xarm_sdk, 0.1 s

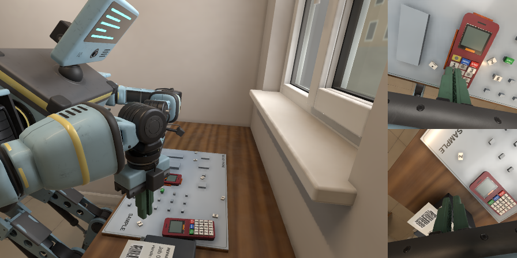R 477 -289 114, 0 0 -100, 52 86 0, 6. L 421 10 53, 0 0 -100, 8 -100 0, 3. Base. Camera 613 -682 460, -8 94 -34, 99 10 4
right.set_servo_cartesian([477.1, -288.8, 114.3, -179.9, -0.1, 148.9])
right.set_gripper_position(43)
left.set_servo_cartesian([421.5, 10.0, 53.3, 179.8, 0.1, 4.8])
left.set_gripper_position(20)
base.move(0.0, 0.0, 0.0)

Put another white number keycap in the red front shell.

right.set_servo_cartesian([477.5, -288.6, 114.2, -179.9, -0.1, 148.9])
right.set_gripper_position(60)
left.set_servo_cartesian([435.7, 11.1, 56.0, 179.8, 0.3, 24.8])
left.set_gripper_position(121)
base.move(0.0, -0.2, 0.0)
